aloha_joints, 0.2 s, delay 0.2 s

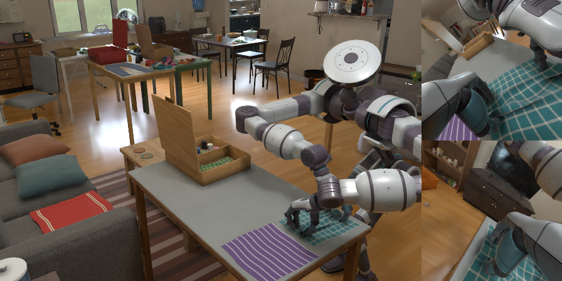R joints 123 7 -94 110 83 -50 2, 468 309 20, 0 0 -100, -21 98 0, 50, tips 22 24 153, 30 93 154, 6 95 154. L joints 125 75 -96 108 117 -58 -56, 652 338 20, 1 0 -100, -20 98 0, 46, tips 22 -27 152, 30 -93 154, 6 -94 154. Torso joints 262. Base. Camera 1439 1295 915, -36 -84 -40, -91 41 -3
[2.185, 1.310, -1.672, 1.883, 2.041, -1.017, -0.978, 0.39, 0.022, -0.027, 0.152, 0.030, -0.093, 0.154, 0.006, -0.094, 0.154, 2.141, 0.128, -1.643, 1.926, 1.455, -0.873, 0.033, 0.42, 0.022, 0.024, 0.153, 0.030, 0.093, 0.154, 0.006, 0.095, 0.154, 0.262, 0.000, 0.000, 0.000]

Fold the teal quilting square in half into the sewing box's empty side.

[2.189, 1.312, -1.665, 1.886, 2.040, -1.026, -0.970, 0.43, 0.021, -0.022, 0.153, 0.030, -0.094, 0.154, 0.006, -0.093, 0.154, 2.144, 0.130, -1.635, 1.927, 1.461, -0.873, 0.031, 0.40, 0.021, 0.024, 0.153, 0.030, 0.092, 0.154, 0.006, 0.094, 0.154, 0.262, 0.000, 0.000, 0.001]
